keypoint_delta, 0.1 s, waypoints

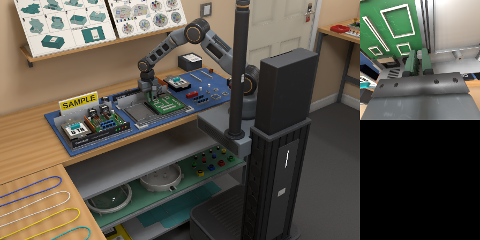R -187 894 1706, 0 100 0, -84 0 -54, 12. Base. Camera 1810, -1 52 85, 100 2 0

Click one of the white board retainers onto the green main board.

R500506500495500497505500503 B500500499
